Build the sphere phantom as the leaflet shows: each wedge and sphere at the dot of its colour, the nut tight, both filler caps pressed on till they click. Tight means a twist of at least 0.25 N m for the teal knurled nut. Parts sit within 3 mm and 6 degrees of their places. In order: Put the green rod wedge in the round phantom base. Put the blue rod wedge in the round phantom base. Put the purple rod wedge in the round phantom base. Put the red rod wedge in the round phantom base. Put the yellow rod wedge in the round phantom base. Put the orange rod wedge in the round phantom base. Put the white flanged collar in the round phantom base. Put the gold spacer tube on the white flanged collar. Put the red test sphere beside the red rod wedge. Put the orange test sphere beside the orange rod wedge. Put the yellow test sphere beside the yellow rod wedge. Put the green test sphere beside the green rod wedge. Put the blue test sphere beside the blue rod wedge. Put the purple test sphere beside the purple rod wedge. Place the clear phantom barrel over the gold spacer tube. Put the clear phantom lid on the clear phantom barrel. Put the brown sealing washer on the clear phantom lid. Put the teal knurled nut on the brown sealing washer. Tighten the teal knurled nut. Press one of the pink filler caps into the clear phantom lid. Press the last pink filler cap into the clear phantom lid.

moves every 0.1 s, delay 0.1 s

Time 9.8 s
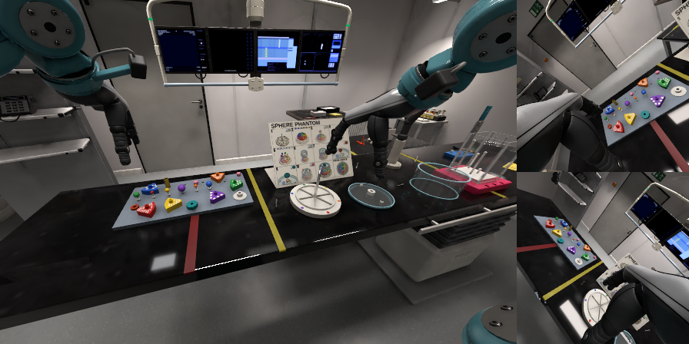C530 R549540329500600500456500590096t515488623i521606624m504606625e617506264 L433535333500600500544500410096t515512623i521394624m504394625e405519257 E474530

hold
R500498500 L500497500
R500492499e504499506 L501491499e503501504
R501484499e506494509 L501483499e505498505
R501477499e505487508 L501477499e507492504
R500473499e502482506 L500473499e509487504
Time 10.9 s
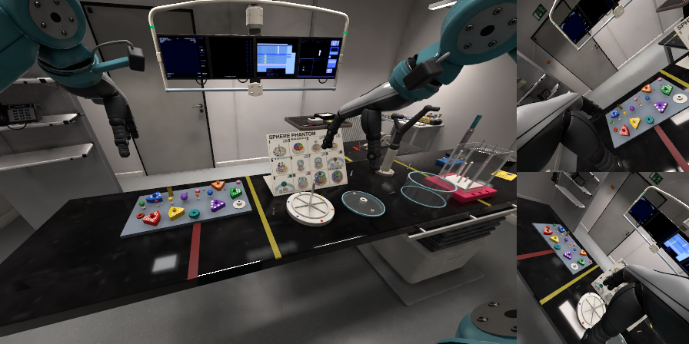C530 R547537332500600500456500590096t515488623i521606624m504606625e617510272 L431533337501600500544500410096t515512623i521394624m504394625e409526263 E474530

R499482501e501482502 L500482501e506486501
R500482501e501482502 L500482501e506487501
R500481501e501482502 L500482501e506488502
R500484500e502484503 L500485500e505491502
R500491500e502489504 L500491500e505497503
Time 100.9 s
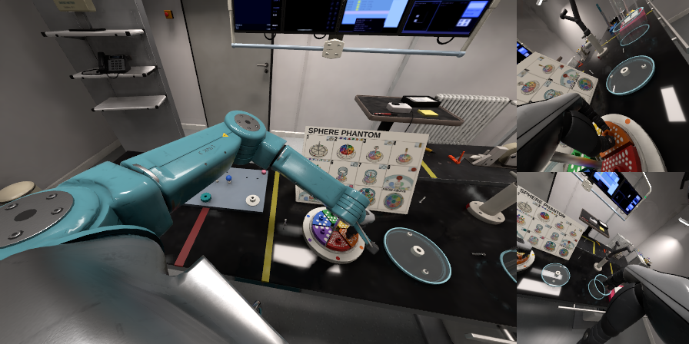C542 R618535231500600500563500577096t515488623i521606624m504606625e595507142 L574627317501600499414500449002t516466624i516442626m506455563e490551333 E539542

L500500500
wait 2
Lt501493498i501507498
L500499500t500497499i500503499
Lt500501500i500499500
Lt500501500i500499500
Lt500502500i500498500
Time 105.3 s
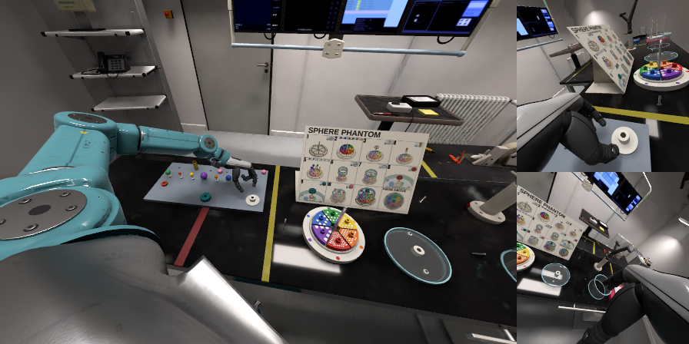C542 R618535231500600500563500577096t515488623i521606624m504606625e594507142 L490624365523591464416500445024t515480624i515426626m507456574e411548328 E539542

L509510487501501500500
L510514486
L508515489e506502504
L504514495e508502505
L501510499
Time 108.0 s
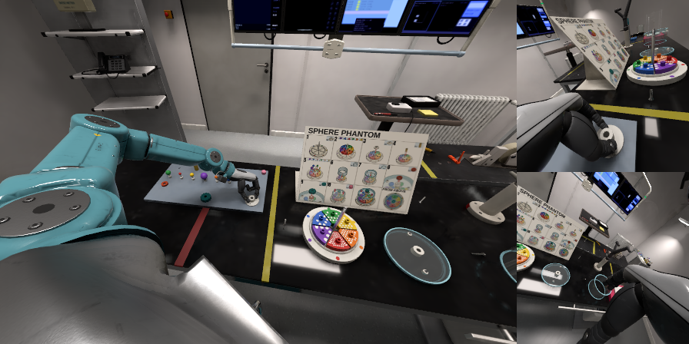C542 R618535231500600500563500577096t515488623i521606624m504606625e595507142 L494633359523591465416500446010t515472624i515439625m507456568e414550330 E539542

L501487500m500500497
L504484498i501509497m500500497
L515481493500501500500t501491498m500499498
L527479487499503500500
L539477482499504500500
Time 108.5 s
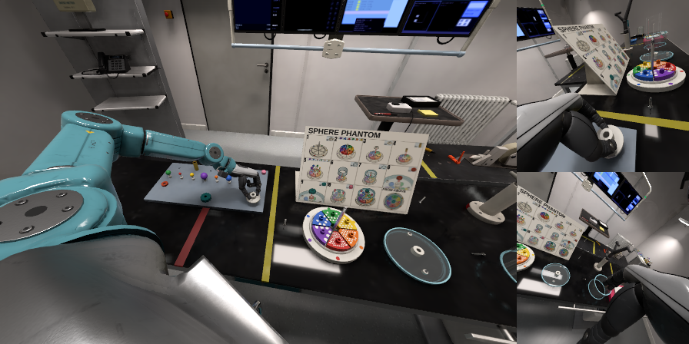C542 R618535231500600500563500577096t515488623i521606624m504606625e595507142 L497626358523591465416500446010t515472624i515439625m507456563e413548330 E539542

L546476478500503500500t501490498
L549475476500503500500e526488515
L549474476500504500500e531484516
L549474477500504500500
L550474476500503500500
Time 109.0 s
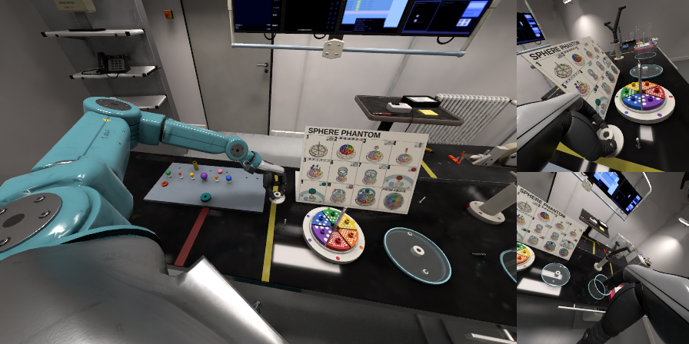C542 R618535231500600500563500577096t515488623i521606624m504606625e595507142 L520613346520591463412500452010t515472624i515439625m507455563e424543337 E539542

L550474476499503500500
L549474476499503500500
L548474477500503500500e544483507
L547475478500504500500
L543478480500503500500
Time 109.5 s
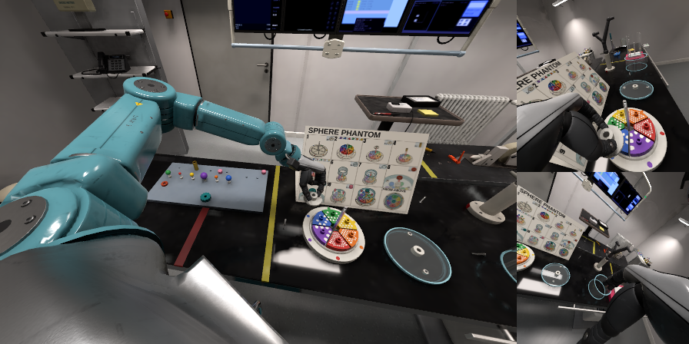C542 R618535231500600500563500577096t515488623i521606624m504606625e594507142 L546600334517591461409499458010t515472624i515439625m507455563e446535342 E539542

L537483482500502500500
L528491486500502499500
L521501490500502499500
L511507495
L504509498
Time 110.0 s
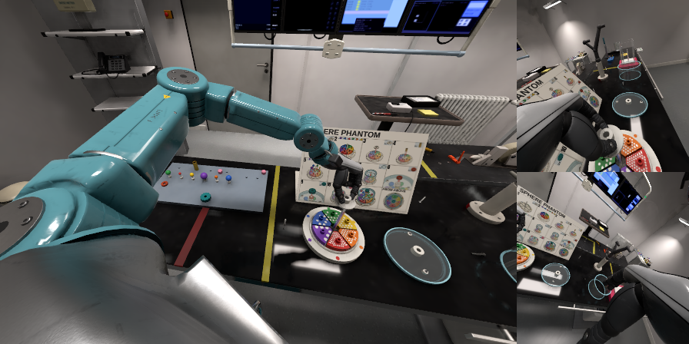C542 R618535231500600500563500577096t515488623i521606624m504606625e594507142 L563593325515591461407499462010t515472624i515439625m507455563e463532342 E539542

hold
L500502500
hold
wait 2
L500501500500500501500
L500503500501500502500e504496500
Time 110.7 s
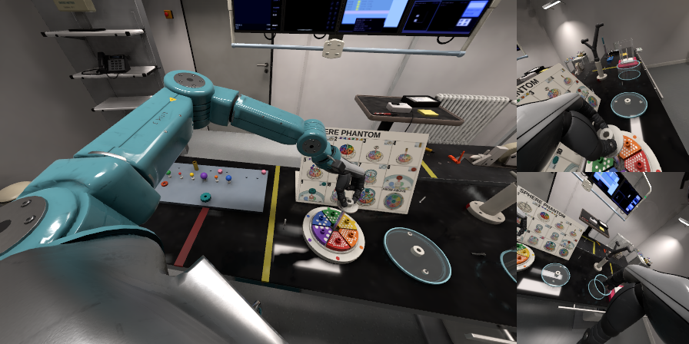C542 R618535231500600500563500577096t515488623i521606624m504606625e594507142 L564596325515591461407499462010t515472624i515439625m507455563e464533342 E539542

L500505500e505497499
L501505500501500501500
L500506500
L500506500
L500505500
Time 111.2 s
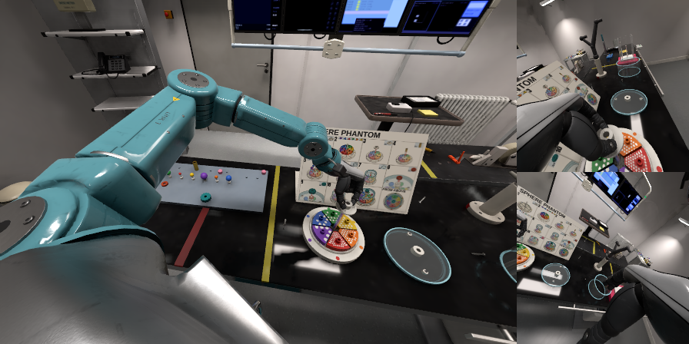C542 R618535231500600500563500577096t515488623i521606624m504606625e595507142 L564599325513591462407497462010t515472624i515439625m507455563e466533341 E539542

L500505500
hold
L500502500
hold
L500500500
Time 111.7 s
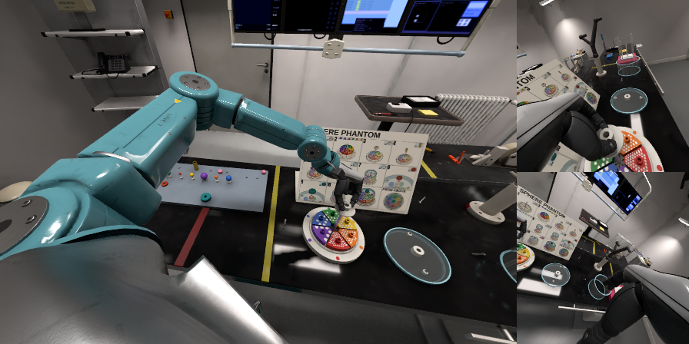C542 R618535231500600500563500577096t515488623i521606624m504606625e595507142 L564600325513591462407497462010t515472624i515439625m507455563e467534341 E539542

hold
L500501500
L500507500
L500514500
L500521500
L500526500
L500529499e507511499
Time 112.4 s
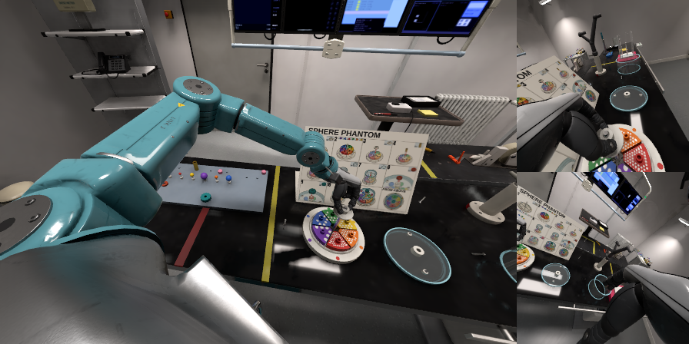C542 R618535231500600500563500577096t515488623i521606624m504606625e595507142 L564605325513591462407497462010t515472624i515439625m507455563e467537342 E539542

L500528500e507512499
L500527500e506514499
L500527500
L500521500500500499500
L500516500t502490498i501509498
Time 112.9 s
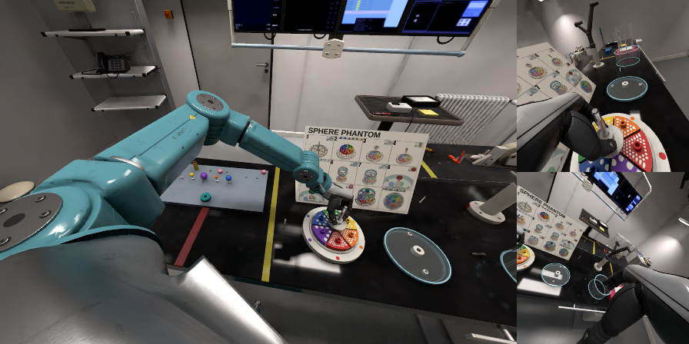C542 R618535231500600500563500577096t515488623i521606624m504606625e594507142 L564620324513591462407497462010t515472624i515439625m507455563e471544341 E539542

L500510500
L500506500
hold
hold
hold
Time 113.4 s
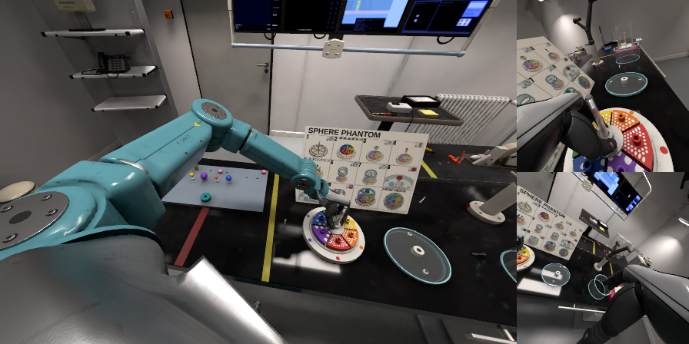C542 R618535231500600500563500577096t515488623i521606624m504606625e594507142 L564625325514591462407498462010t516471624i515438626m507455563e471547341 E539542

Lt501496499i501505499
L500499500t500500499i500500501
Lt500501500i500499500
Lt500501500i500499499
Lt500502500i500498499
L500499500t500503500i500497500
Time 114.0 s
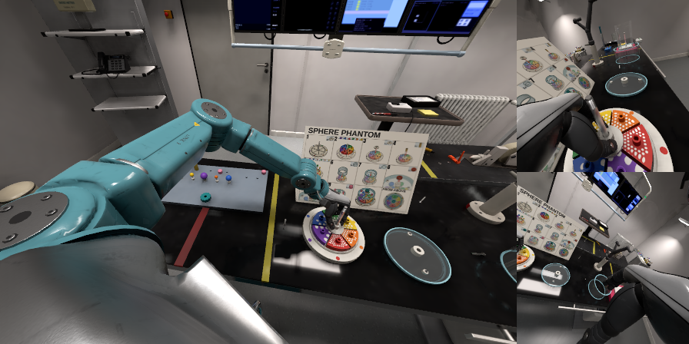C542 R618535231500600500563500577096t515488623i521606624m504606625e594507142 L564625324514591462407498462012t516473624i515437626m507455563e471547341 E539542

L500496500t500508500i500491500m500502503
L499492501t500505500m500502505
L496489505501499500500m500502508
L491488511501497500500m499500506
L481491521501494500500m499499506e478490504
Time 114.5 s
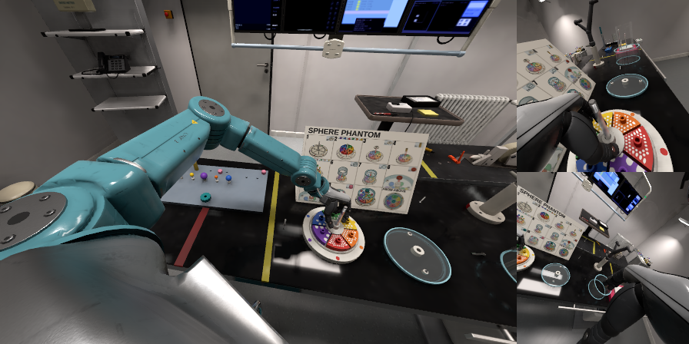C542 R618535231500600500563500577096t515488623i521606624m504606625e594507142 L564622325514592462408498462021t516479624i515428625m507457568e470546341 E539542

L470495531501492501500e470491504
L462497537501490501500e461494503
L456498538501489501500i500501500e456496501
L452499536502489501500e455497499
L450499533502489501500e455497496
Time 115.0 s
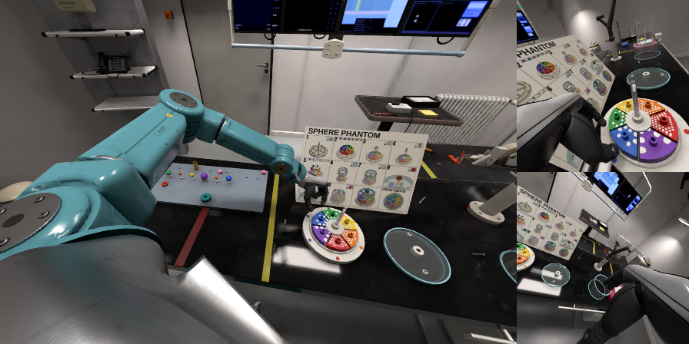C542 R618535231500600500563500577096t515488623i521606624m504606625e595507142 L548619341519592467415499448023t516479624i515427626m506456574e453543343 E539542

L448499530501489501500
L447498528501489501500
L445501524501490501500
L444501523501490501500
L444500523501490502500
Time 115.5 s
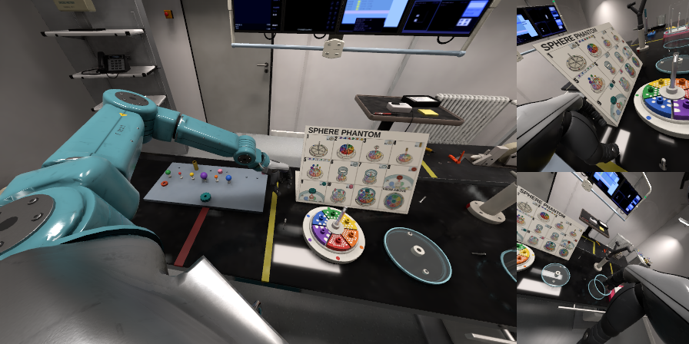C542 R618535231500600500563500577096t515488623i521606624m504606625e594507142 L521618357524594474426499432022t516479624i515427626m506456574e428541338 E539542

L444500523502490502500
L445500523502490502500
L445500524501490502500
L446500526501489501500
L446500526501489501500
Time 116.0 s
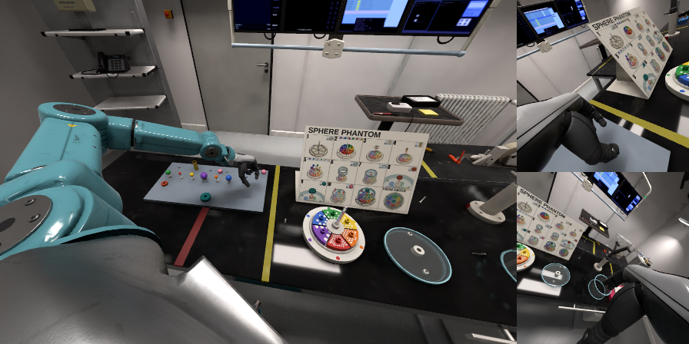C542 R618535231500600500563500577096t515488623i521606624m504606625e594507142 L491618370525595480440499420022t516479624i515427626m506456574e408543326 E539542

L446500527501489502500
L446499528501489502500
L446500528501489502500
L447499528501490502500
L447500528501490502500
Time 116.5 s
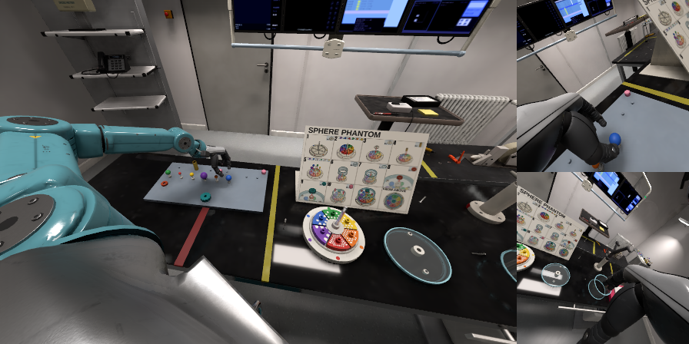C542 R618535231500600500563500577096t515488623i521606624m504606625e594507142 L463618384527596487457500410022t516479624i515427626m506456574e398545317 E539542

L447500528501489502500
L447499527501489502500
L449499526501489502500
L453500523501490502500
L459500520501492502500
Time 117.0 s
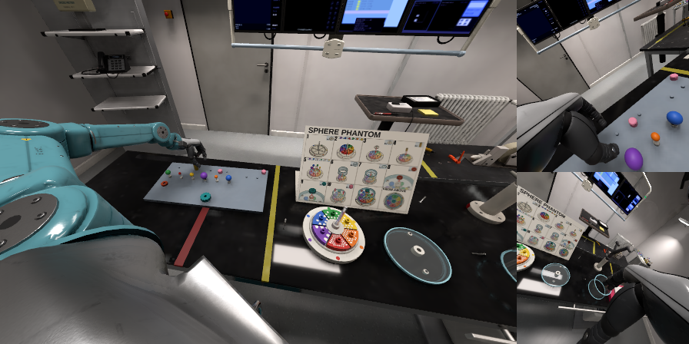C542 R618535231500600500563500577096t515488623i521606624m504606625e594507142 L436618399526596494475500403022t516479624i515427626m506456574e396545315 E539542

L467500516501494502500
L475500513500495501500
L482500509500496501500
L489500506
L495500503
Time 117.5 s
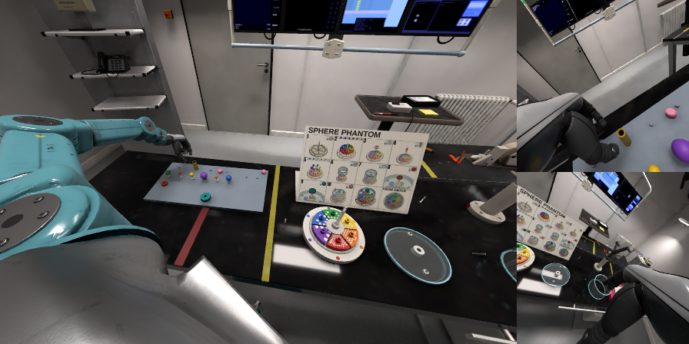C542 R618535231500600500563500577096t515488623i521606624m504606625e594507142 L419618407524597497486500401022t516479624i515427626m506456574e399545318 E539542

L498500501500499500500
hold
L500500500
hold
hold
L505503499t500498500i500502500
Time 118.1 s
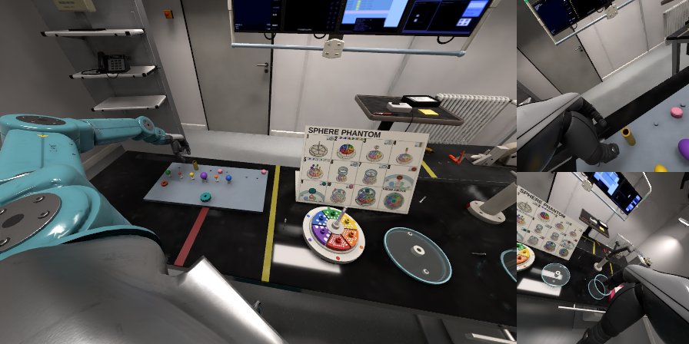C542 R618535231500600500563500577096t515488623i521606624m504606625e594507142 L418618408524597497487500401022t516479624i515427626m506456574e399545319 E539542

L511507498t500497500i500504499
L516512498t500499500i500502500
L517515498t500498500i500503500
L514516499t500495499i500506499m500500498
L507515499t499500500i499499500m500500501
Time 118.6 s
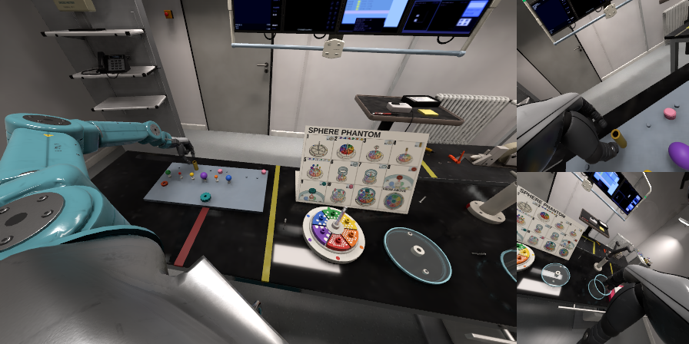C542 R618535231500600500563500577096t515488623i521606624m504606625e594507142 L424622407524597497487500401019t516477624i516430625m506456574e401545320 E539542

L502511500m500500501
L500507500i500496501
L500503500i500499500
hold
hold
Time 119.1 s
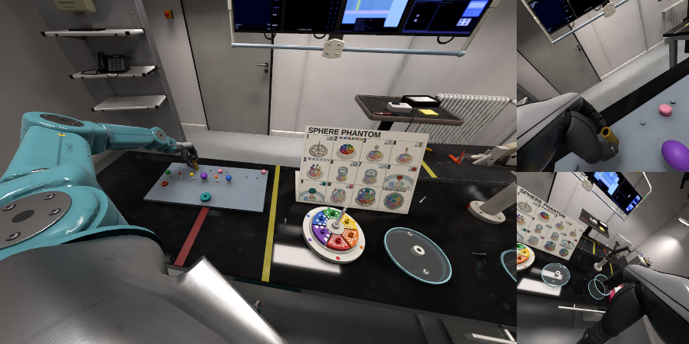C542 R618535231500600500563500577096t515488623i521606624m504606625e594507142 L426627407524597497487500401019t515477624i515429626m506456574e403546322 E539542

Lt500496500i500505500
hold
Lt500496500
Lt500497500i500505500
Lt500497500i500505500
Lt500497500i500505500
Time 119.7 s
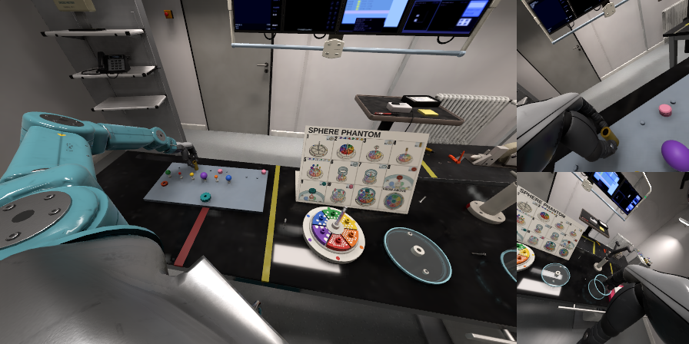C542 R618535231500600500563500577096t515488623i521606624m504606625e594507142 L426627407524597497487500401012t515473624i515434625m506456574e403546322 E539542

Lt500497500i500505500
Lt500497500i500505500
Lt500501500i500501499
Lt500497499i501504498m500500499
Lt500492498i501508497m500500497
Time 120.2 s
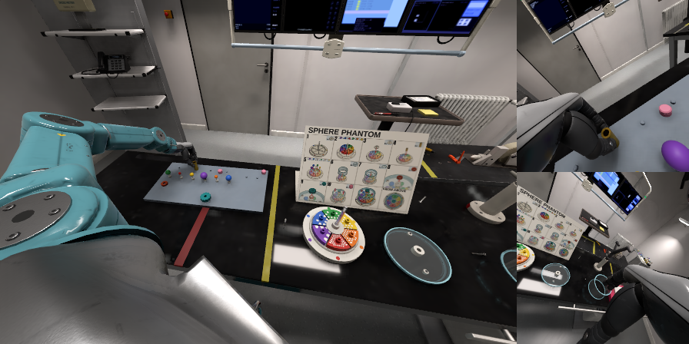C542 R618535231500600500563500577096t515488623i521606624m504606625e594507142 L426627407524597497487500401007t515470624i515440626m506456574e403546322 E539542

Lt501490498i501508498
Lm500500497
Li501508498m500500497
Lm500500497
Lm500500497
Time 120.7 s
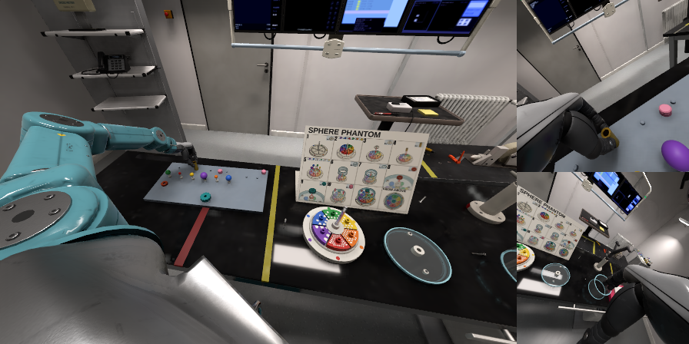C542 R618535231500600500563500577096t515488623i521606624m504606625e594507142 L426627407524597497487500401006t515469624i516441625m506456571e403546322 E539542

hold
Lm500500497
L500496500
L500492500
L501487499m500500497
L506484497
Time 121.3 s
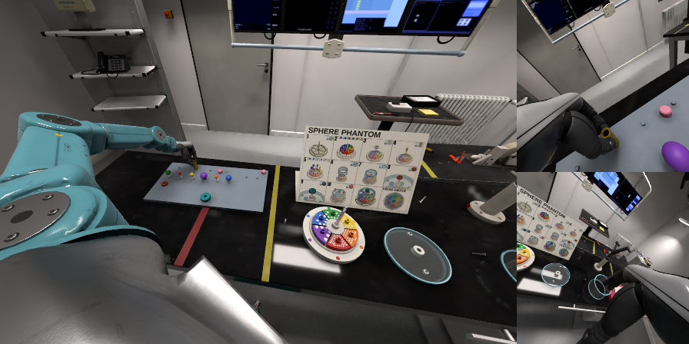C542 R618535231500600500563500577096t515488623i521606624m504606625e594507142 L425625407524597497487500401006t515469624i516441625m506456566e402546321 E539542

L517485490
L530486482m500499498
L541486476
L548486472
L551487470
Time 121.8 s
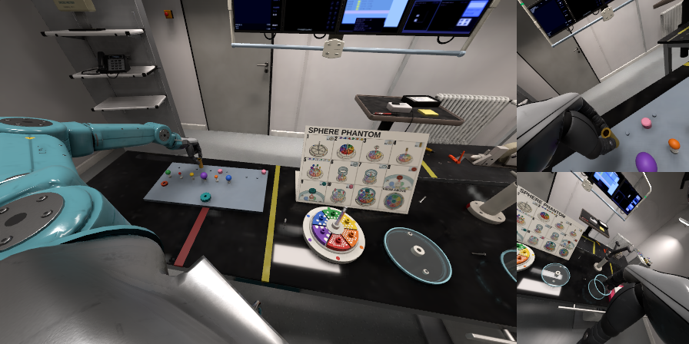C542 R618535231500600500563500577096t515488623i521606624m504606625e594507142 L437618400524597497487500401006t515469624i516441625m506455563e396544315 E539542

L551487470
L551487470
L552487470
L552487469
L552486470
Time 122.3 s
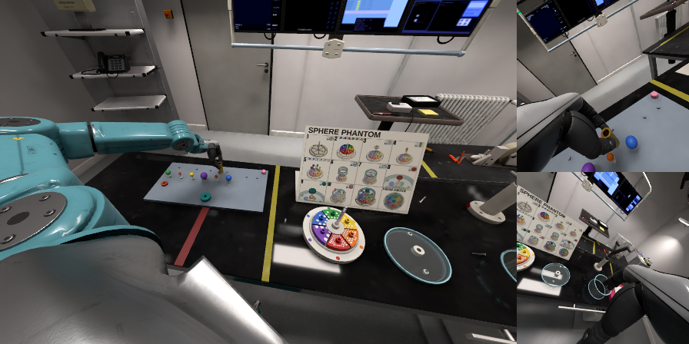C542 R618535231500600500563500577096t515488623i521606624m504606625e594507142 L464611384524597498488501401006t515469624i516441625m506455562e396544315 E539542

L551487470
L551487470
L551487469499500500500e528495527
L552487469e534493528
L552486470e542492529
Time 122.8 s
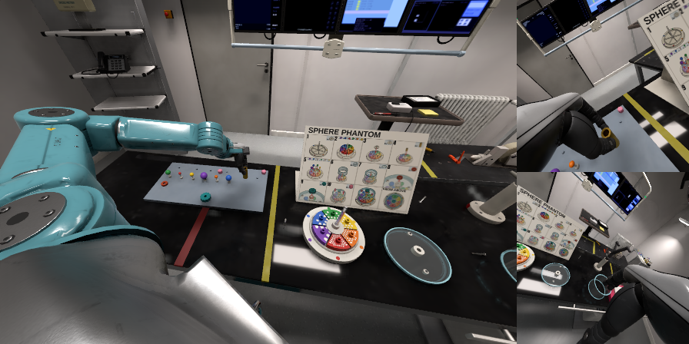C542 R618535231500600500563500577096t515488623i521606624m504606625e594507142 L490604368524597497488500401006t515469624i516441625m506455562e406543325 E539542

L551487470e546494527
L551487470e551493525
L552487469e557492522
L552487469e560492518
L551487470e560491513
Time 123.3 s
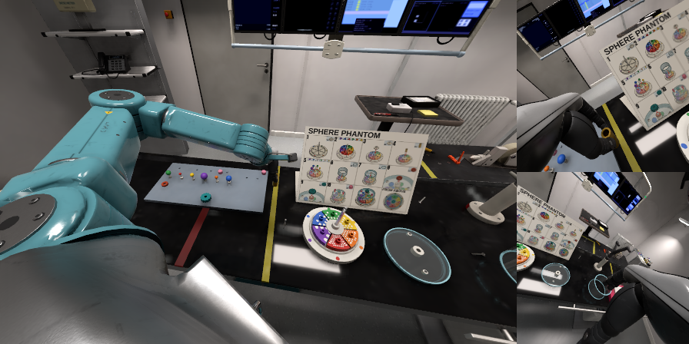C542 R618535231500600500563500577096t515488623i521606624m504606625e595507142 L518598352524597497488500401006t515469624i516441625m506455562e431540339 E539542

L551487470e563492507
L551485470e562491502
L551487469e563492496
L549488470e558493492
L545488473e551494489
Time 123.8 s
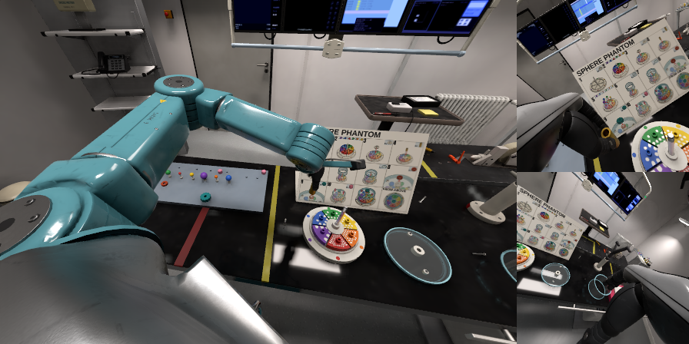C542 R618535231500600500563500577096t515488623i521606624m504606625e594507142 L544590336523597497488500401006t515469624i516441625m506455562e464534342 E539542

L538491477e544496487
L529499483e532500489
L521506488e522503492
L511510494e513505495
L504510498
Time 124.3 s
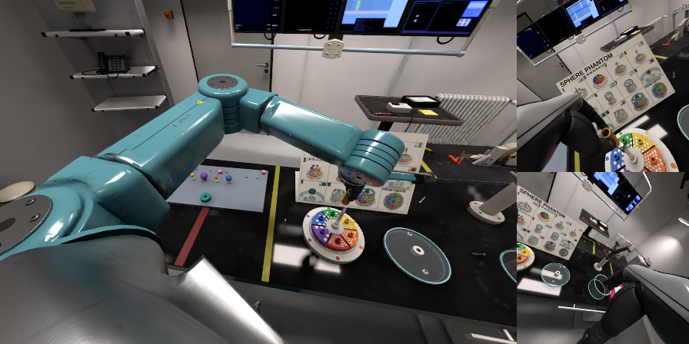C542 R618535231500600500563500577096t515488623i521606624m504606625e594507142 L562588325523597497488500401006t515469624i516441625m506455562e484533336 E539542

L501505500
hold
hold
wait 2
L499501501
L499503502501499499500
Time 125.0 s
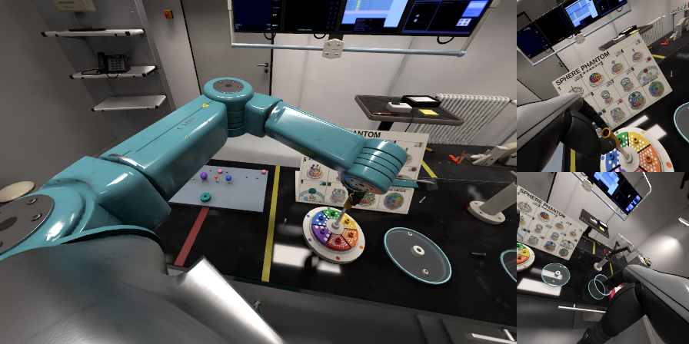C542 R618535231500600500563500577096t515488623i521606624m504606625e594507142 L564591324524597497488500401006t515469624i516441625m506455562e486535336 E539542

L499504502
L500505501
L500505500
L500506500
L500505500
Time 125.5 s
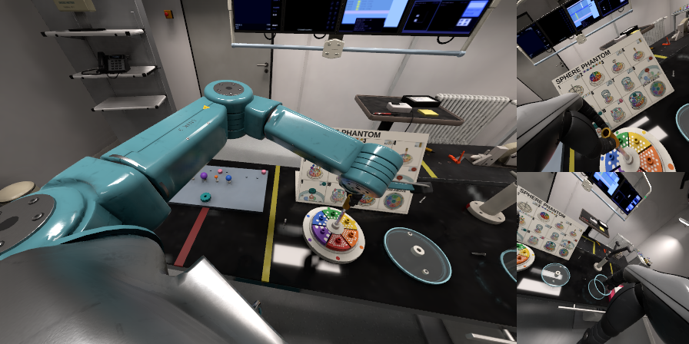C542 R618535231500600500563500577096t515488623i521606624m504606625e594507142 L563593325525597498488501401006t515469624i516441625m506455562e486536336 E539542

L500505500
L500504500
hold
hold
hold
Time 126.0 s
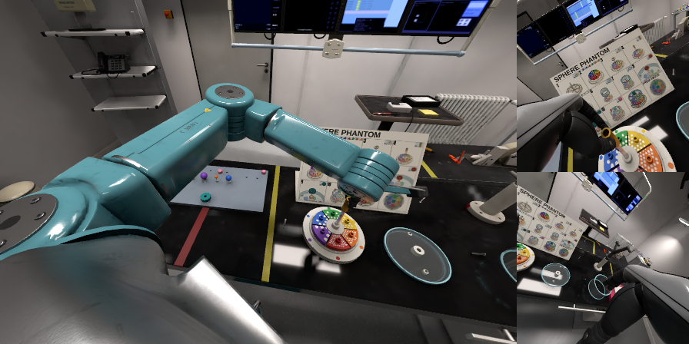C542 R618535231500600500563500577096t515488623i521606624m504606625e594507142 L563595325525597498488501401006t515469624i516441625m506455562e486537336 E539542

L500507500
L500515500
L500523500500501500500
L501527500e502512499
L501528500e502513499
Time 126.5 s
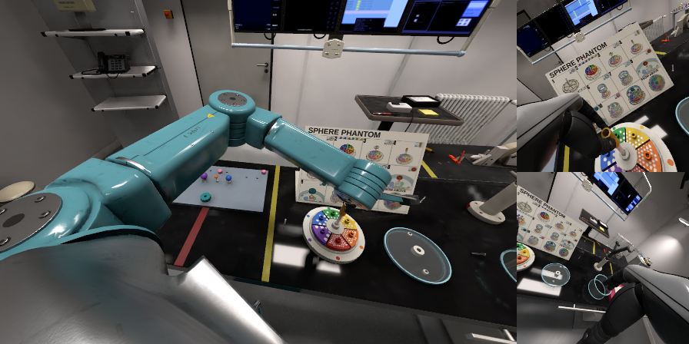C542 R618535231500600500563500577096t515488623i521606624m504606625e594507142 L563602325524597497488500401006t515469624i516441625m506455562e486541336 E539542

L500527500500500499500e503514498
L500523499
L500516500
L500511500
L500507500
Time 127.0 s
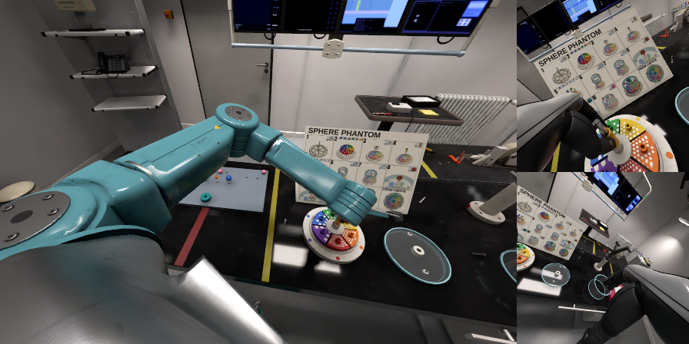C542 R618535231500600500563500577096t515488623i521606624m504606625e595507142 L564614325525597497488500401006t515469624i516441626m506455562e487547335 E539542

hold
L500501500
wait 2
Lt501496499i501504499
L500499500t500501500i500501500
Li500499500
Lt500502500i500498500
Lt500502500i500498500
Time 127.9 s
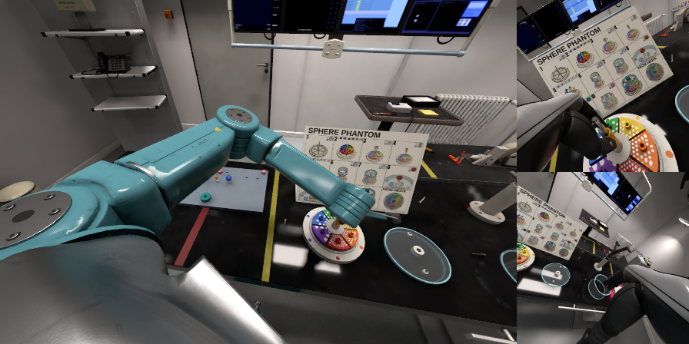C542 R618535231500600500563500577096t515488623i521606624m504606625e594507142 L564615325525597497488501401009t515471624i516439626m506455562e487548335 E539542

L500499500t500503500i499497500
L500496500t500506500i499492500m500501504
L498492500t500504500
L493489502m500501508
L486489505500500501500m500500505
